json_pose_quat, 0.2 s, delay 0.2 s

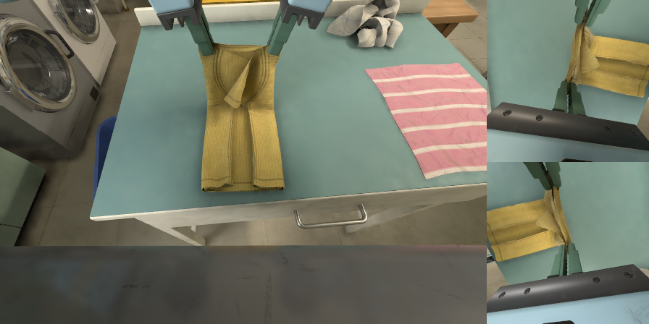R 555 -54 933, 16 21 -96, 99 0 17, 5. L 556 62 932, 18 -17 -97, -98 1 -18, 5. Base. Head 0 62. Camera 225 0 1131, 47 0 -88, 0 -100 0
{"right": {"position": [0.555, -0.054, 0.933], "rotation": [0.015, -0.695, -0.706, -0.133], "gripper": 0.005}, "left": {"position": [0.556, 0.062, 0.932], "rotation": [0.003, -0.693, 0.710, -0.126], "gripper": 0.005}, "base": [0.000, 0.000, 0.000], "head": [-0.002, 1.080]}

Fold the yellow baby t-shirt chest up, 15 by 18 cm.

{"right": {"position": [0.555, -0.054, 0.932], "rotation": [0.013, -0.696, -0.705, -0.134], "gripper": 0.007}, "left": {"position": [0.555, 0.062, 0.932], "rotation": [0.002, -0.693, 0.710, -0.125], "gripper": 0.007}}
